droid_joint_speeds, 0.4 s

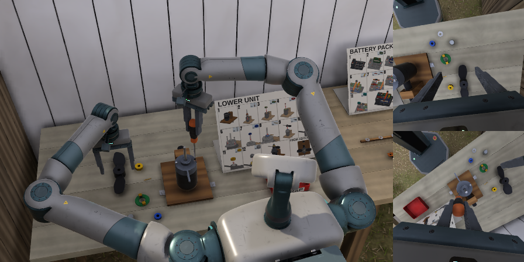R joints 117 4 -94 81 -63 93 -56, 563 89 1165, 0 0 -100, 73 69 0, 29. L joints 102 57 -93 102 -82 96 -141, 590 374 1028, 0 0 -100, 9 100 0, 99. Torso joints 684. Camera -557 356 2287, 69 -17 -70, -27 -96 -3

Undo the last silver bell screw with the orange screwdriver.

[-0.15, -0.02, 0.24, 0.00, -0.20, 0.19, -1.98, 1.00, 0.00, 0.00, 0.00, 0.00, 0.00, 0.00, 0.00, 0.23, -0.002]
